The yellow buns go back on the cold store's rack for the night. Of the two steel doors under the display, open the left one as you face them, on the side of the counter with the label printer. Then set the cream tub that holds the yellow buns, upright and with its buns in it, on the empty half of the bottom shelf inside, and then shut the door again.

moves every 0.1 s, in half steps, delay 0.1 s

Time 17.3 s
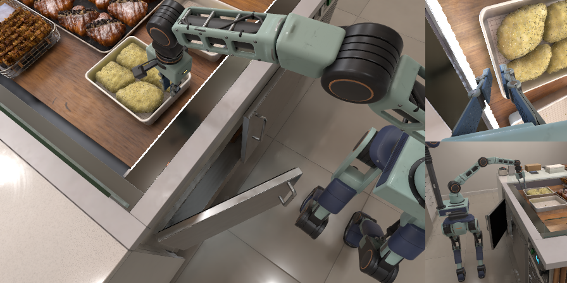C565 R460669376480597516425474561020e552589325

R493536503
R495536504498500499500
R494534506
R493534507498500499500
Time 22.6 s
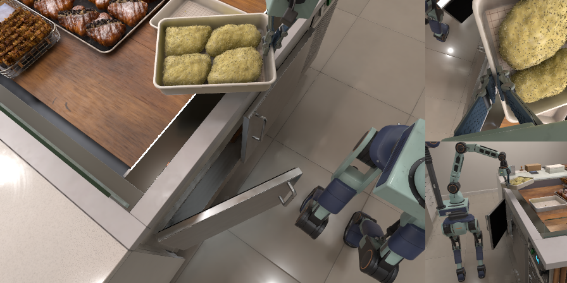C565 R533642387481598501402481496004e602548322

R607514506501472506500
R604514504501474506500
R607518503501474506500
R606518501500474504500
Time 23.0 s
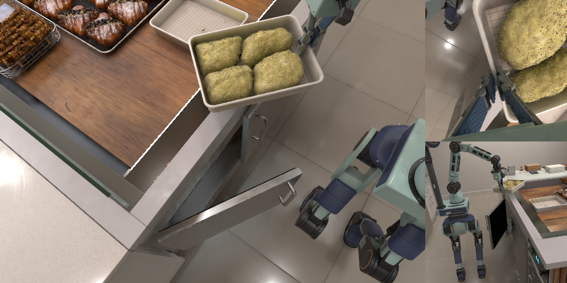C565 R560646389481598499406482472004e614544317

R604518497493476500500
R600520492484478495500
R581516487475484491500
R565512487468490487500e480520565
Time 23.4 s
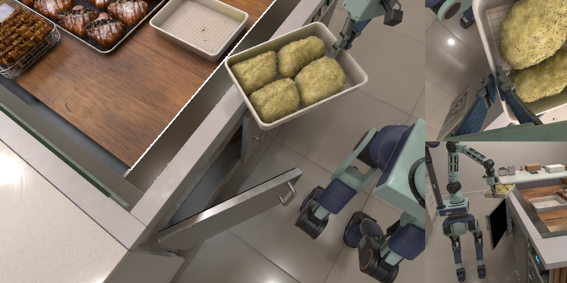C565 R582651387487599490411484457004e616545320

R551508490467492484500e473526573
R545506488466494483500e470530573
R539502487467496484500e472534570
R535500489469496485500e474534567
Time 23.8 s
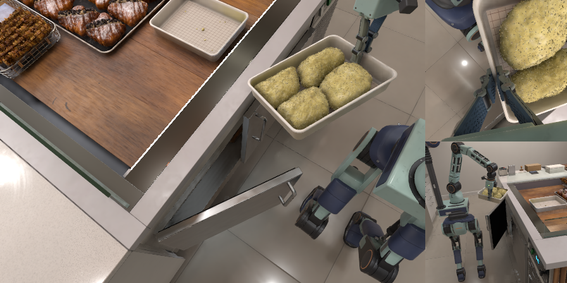C565 R592653385501595469412487455004e611548330

R530500490474498486500e478534562
R521500492478498491500e481530552
R514500492483498494500e488526542
R510498495488498497500e494518532
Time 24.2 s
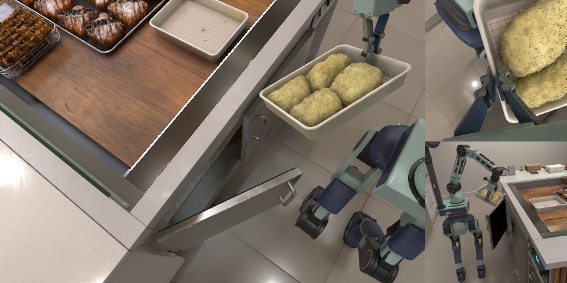C565 R599654383515586451411490455004e606555341

Re498512522
R501496498494500506500
R500496500493500507500
hold
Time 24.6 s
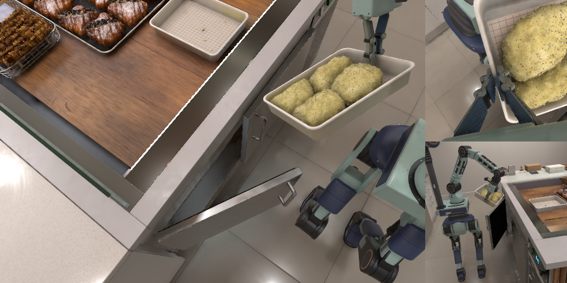C565 R600654383518584448411491455004e605556342

R500498500494502506500
hold
R500496500495500504500
hold
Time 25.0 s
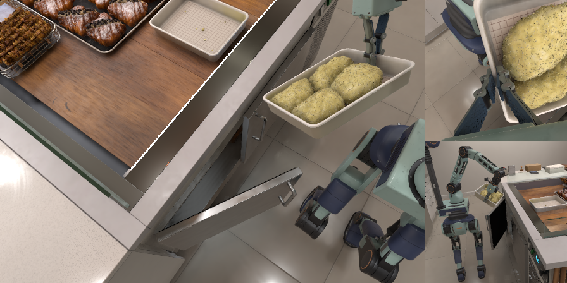C565 R600655383517583446411490456004e605556343

hold
R500500500
R498508499e503512502
R498520499e503524502
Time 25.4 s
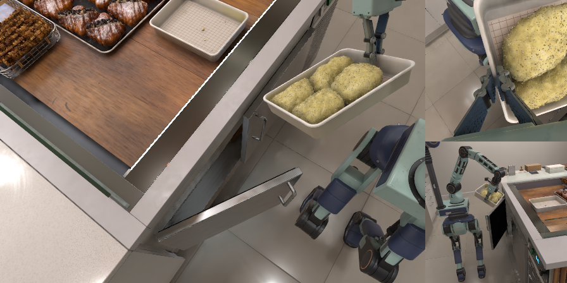C565 R600655383518583446411490456004e605556344

R500530500e503536502
R500540500e504542505
R500550500e503546507
R500548500e503544507
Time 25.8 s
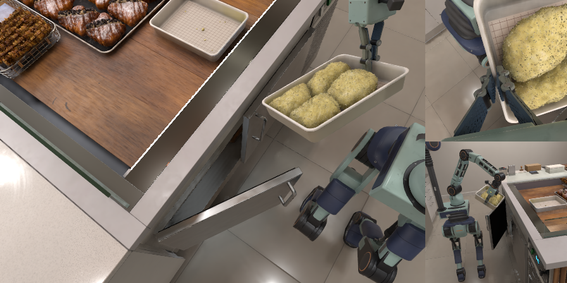C565 R600664383518582446411490456004e605566344

R500540500e502542504
R500536500496500507500e503540502
R500534500e506540502
R499534502e506540502
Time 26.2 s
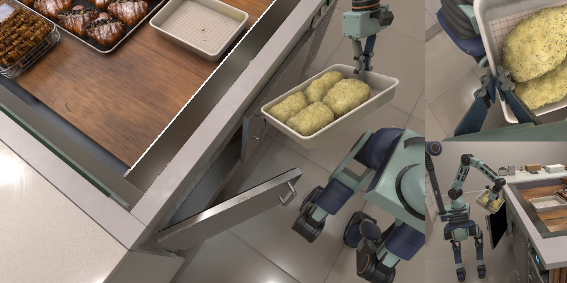C565 R600672383517582446411490456004e604573344

R499536502e503540502
R500536500e503540502
R500536500e506540502
R498534499e506540502
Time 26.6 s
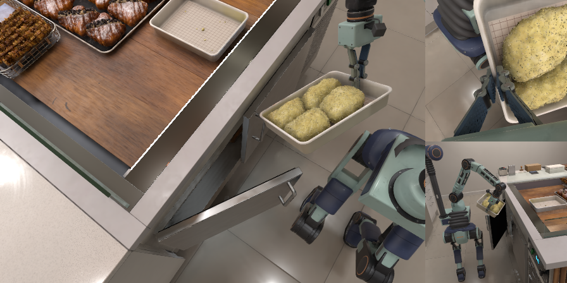C565 R600681383517582446411490456004e604582344

R500536500e504540500
R500538500e503540502
R500536500e505540503
R499534502e505538503
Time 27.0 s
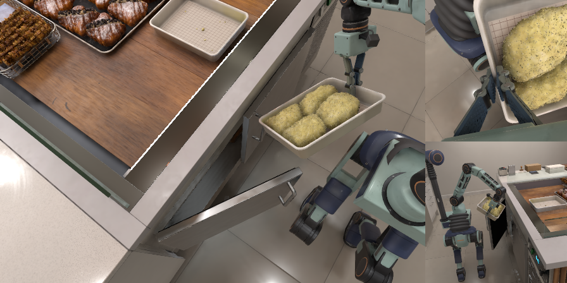C565 R600690383517582446411490456004e605591344

R499534502e504538500
R500528500e506538499
R500514500e507528497
R500504500e506514499
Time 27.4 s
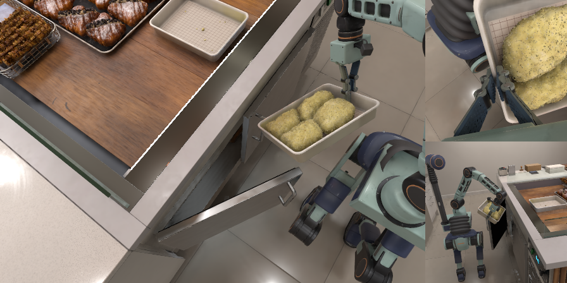C565 R600698383517582446411490456004e605599344

Re505502503
R498498499
hold
hold
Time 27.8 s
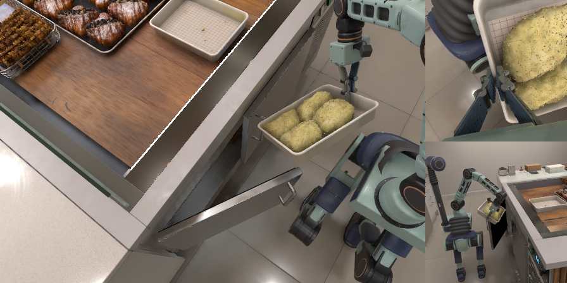C565 R600698383517582446411490456004e605601343

R494506494
R484518488498502506500
R472532477501506506500
R461546468503508507500e495496492
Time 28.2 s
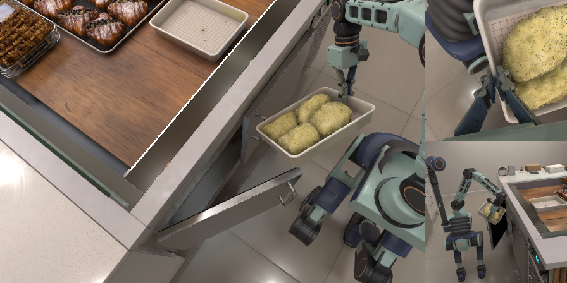C565 R598702381517583447410490457004e604601343

R452560463498510506500e489504502
R444568462494512506500e480516516
R439572466489514507500e475530532
R443568471485516509500e475538543
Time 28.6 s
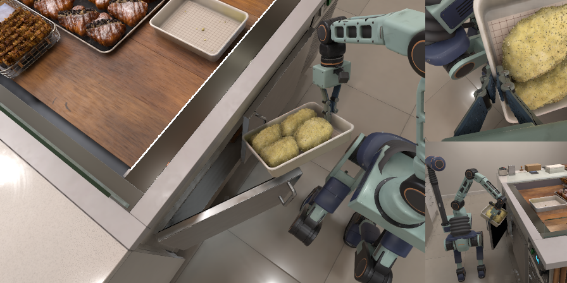C565 R587716373512583446407491465004e600602344

R452562479485514509500e478540545
R459552486487510509500e484538540
R463546488489508510500e488536535
R469542490489506510500e491530530
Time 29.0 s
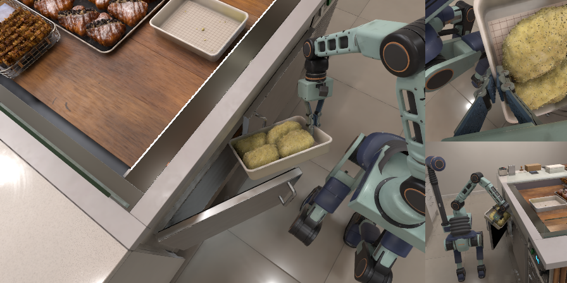C565 R576731368505578437404486475004e593613354

R473538490492504509500e493528526
R475540491495502508500e494528525
R477542492495502508500e493528522
R478544493495502508500e492530523
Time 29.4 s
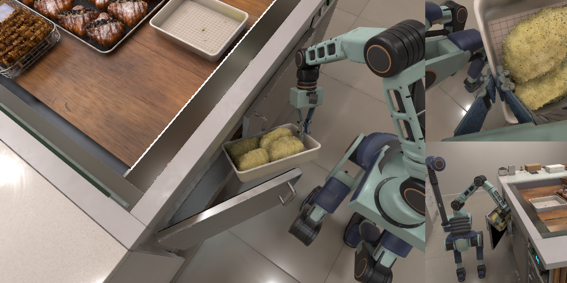C565 R570741366502576435404483478004e589620359

R483544497e495530523
R488544497e495530523
R492546497e495532523
R496548500497500505500e493534522
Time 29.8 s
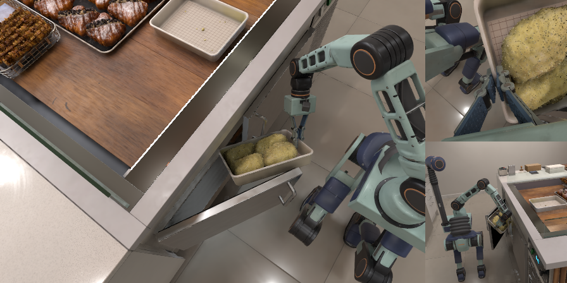C565 R567752365501575434404483478004e586627363

R502548504498500503500e496534521
R507548504499498502500e497532519
R508546505501498503500e498530518
R508548505501498503500e498532518
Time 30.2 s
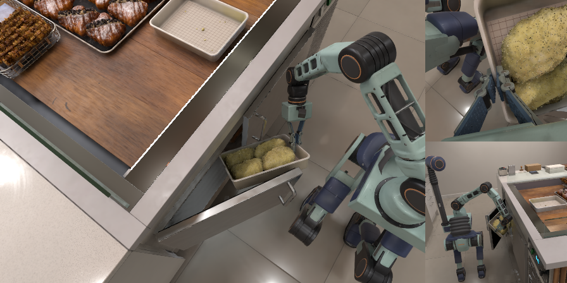C565 R568761366504575434404485478004e583634366

R507548504501500506500e501530517
R502548504503500507500e504530517
R496548502503500507500e507528516
R492546502502502508500e507526516
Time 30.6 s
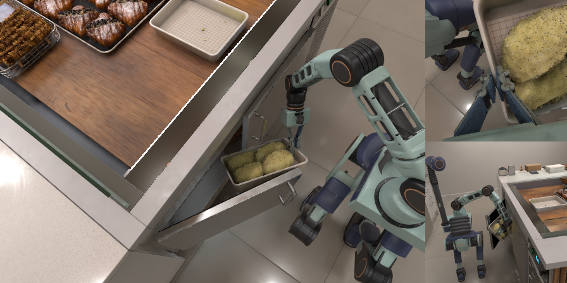C565 R569773367505577437404487477004e581641369

R487546499501504513500e508526517
R482544498502504515500e513524517
R477542495500504514500e514528519
R475542494499504516500e516530520
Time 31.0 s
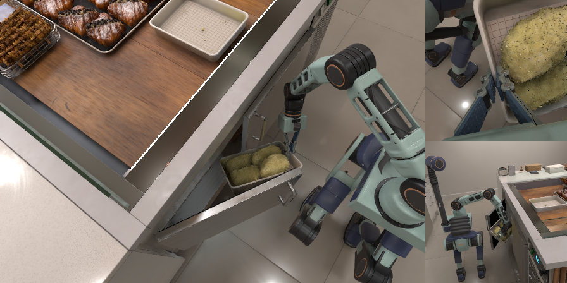C565 R566784366500579439404483478004e580648371

R474544493497502517500e517540522
R474544493495502516500e518542521
R474544493495504516500e518546521
R474544493497504517500e515542517
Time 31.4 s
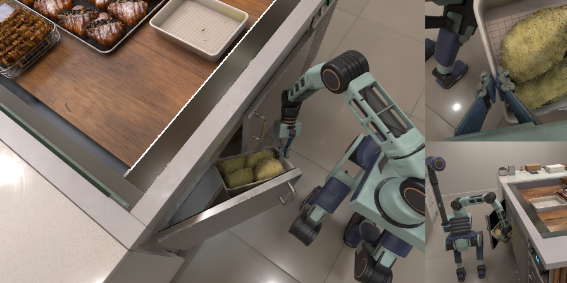C565 R560794364493578438405476481004e581658374

R472542492495502516500e518544516
R473540490495502516500e521544516
R475542491497504517500
R473540490497506517500e523540517
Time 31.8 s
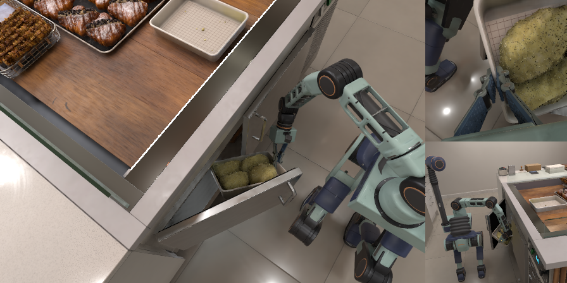C565 R555804362486576436407469483004e582668377

R473540490498508515500e523538512
R472538487498508515500e524538510
R472538487499510516500
R470536488501510517500
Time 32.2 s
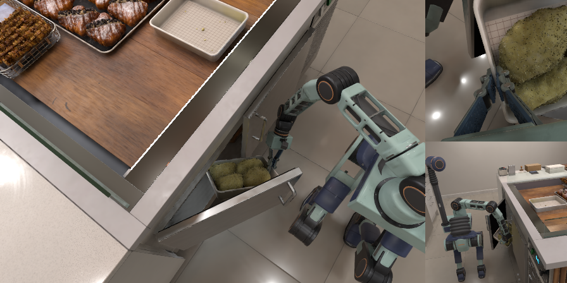C565 R549814359478574437408462488004e584678378

R470534488504512517500e529532511
R466532486505514515500e530524509
R469528485506514513500e530520509
R469524485507512511500e523518508
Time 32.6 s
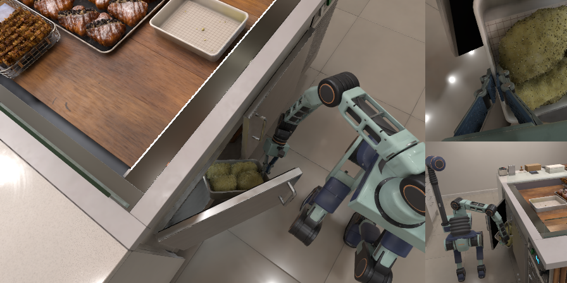C565 R542822356466575443410456495004e587685379

R471518486508512510500e525510509
R472512487510514506500e524506510
R473510490513514506500e530502512
R473508490513514506500e529504511
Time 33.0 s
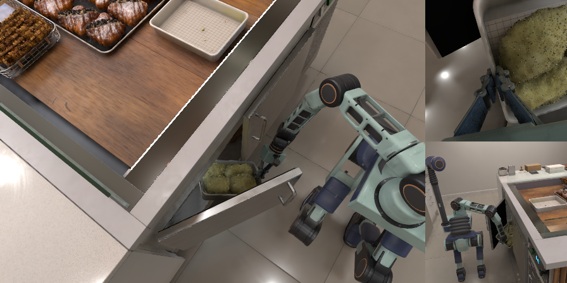C565 R536827353460579453411455501004e589688380

R470502491512514503500e529504511
R471500489514514500500e524506510
R468498491515514498500e521508508
R468498491517514496500
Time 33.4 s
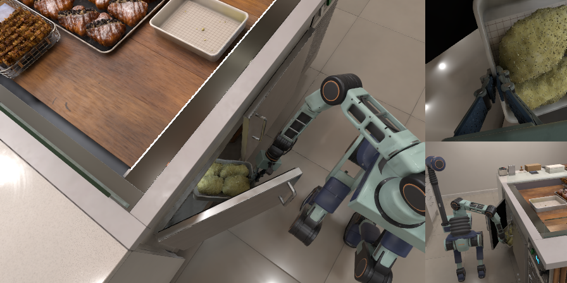C565 R530829351459585467409458506004e590687381

R459496493518516495500e506516502
R455494493517518492500e480512490
R433494493522524488500e451510474
R426494489521526485500e425506457
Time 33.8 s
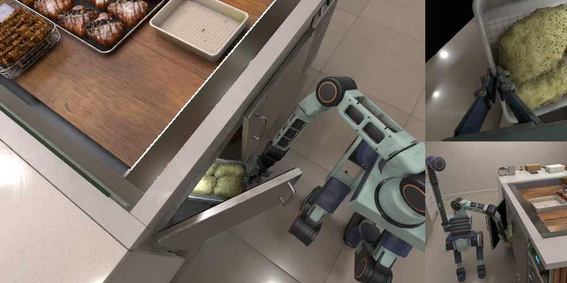C565 R521829349465592484407467514004e586687379

R429504488516526486500e424512448
R422506489512528489500e432524443
R412508489508530491500e445542444
R413512492504532493500e461558449
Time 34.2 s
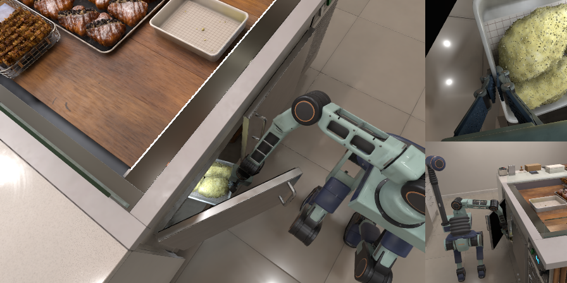C565 R504830346478597501407478530004e565685364

R417510497503530499500e469558455
R431508501503524502500e471548456
R450510504504514505500e476534463
R471512505505506508500e483522475
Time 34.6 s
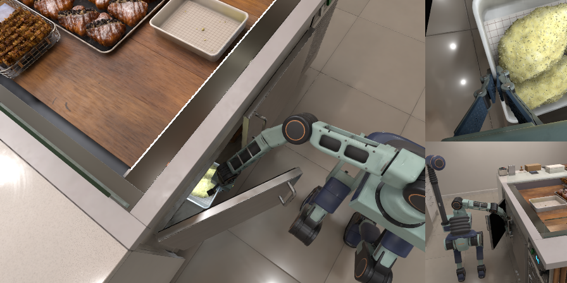C565 R489833344486599504414486549004e558700352

R488514504e489516488
R493512503e491510492
R495506504e492508495
R495498504506500506500e491498499
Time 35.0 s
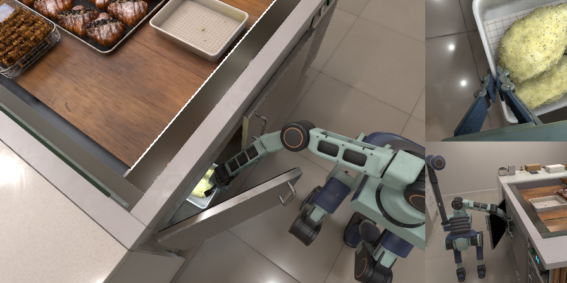C565 R487837344485599505415485550004e558703349

R495496504506500506500e490498501
R496496502506500506500e490496501
R496494502506500506500e493494500
Re494498498
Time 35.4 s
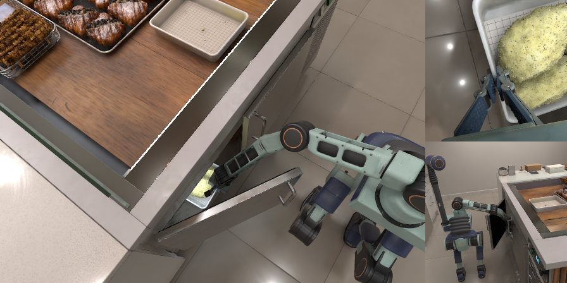C565 R487837344485599507415484550004e558703349

hold
R498498503
hold
R495500504502500501514
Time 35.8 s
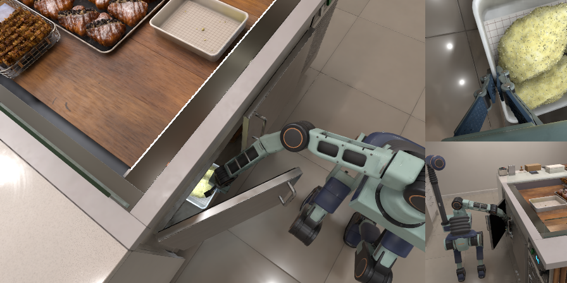C565 R487837344485599507415484550004e558703349

hold
hold
R501502498
R501498498
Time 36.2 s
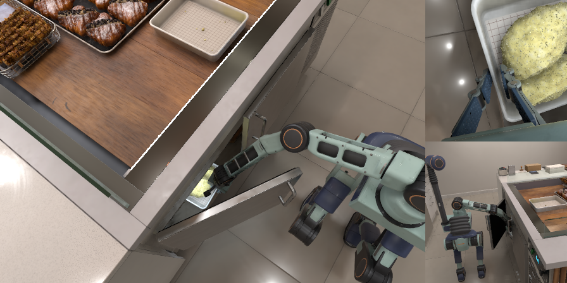C565 R487836345485599507415483550020e558704349

R504492498502502504500
R504488498504502509500
R502484497502500511500
R501486498502500511500
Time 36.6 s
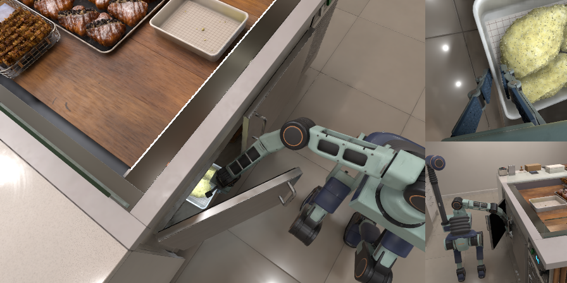C565 R487835344480598509416478550020e557700350

R495490504502500511500
R489492507504498512500
R486492510503498514500
R484492511503500514500
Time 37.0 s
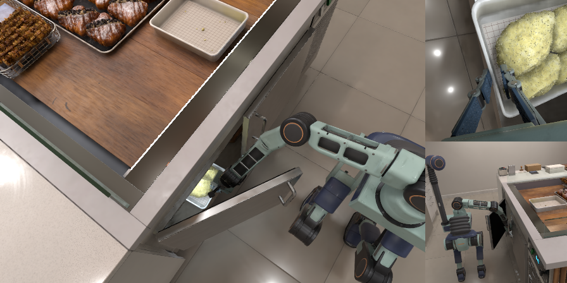C565 R486832345472595511418470548020e556695352

R480494513503500514500
R481494512503498514500
R481494512501498513500
R479496511501498513500
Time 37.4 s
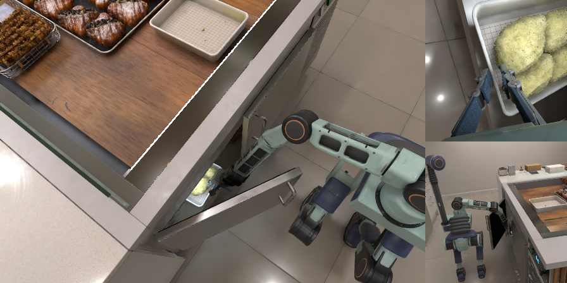C565 R482831348461591513421460547020e559696354

R480498513502498511500
R483496513502498511500
R484494511502498511500
R491482506504498509500
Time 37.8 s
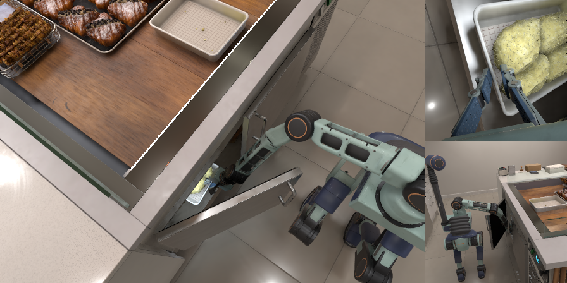C565 R478830350454588514424453545020e562699357

R502466497506496506500
R515456491507492500500
R525458483506488494500
R527466484505486492500
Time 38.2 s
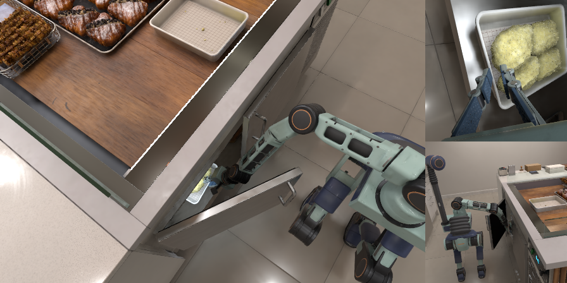C565 R480823349452586515423450540020e564695360

R522478488504488490500
R515488491502492494500
hold
R502500501
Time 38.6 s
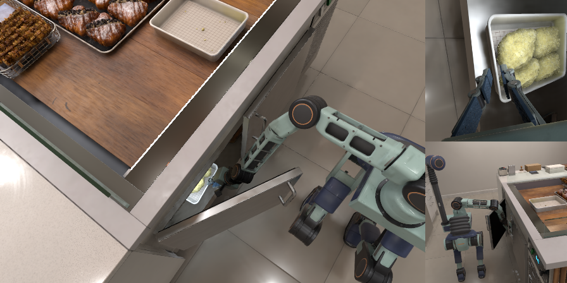C565 R484818346455588513418453533020e562686361

hold
hold
R508486503500498500520
R517470503502496501500
R527448505502492501500
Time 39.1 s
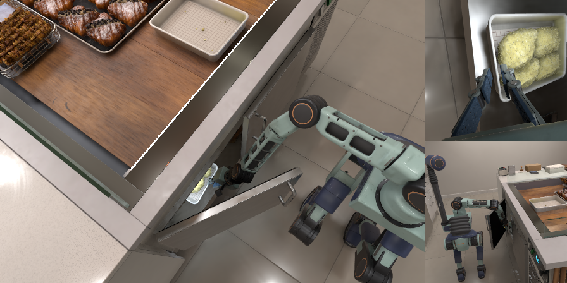C565 R484817347455588513418453532020e563685362

R535430505501486503500
R540414511502484504500
R545408512502486504500e555418537
R541408510500490504500e558422532
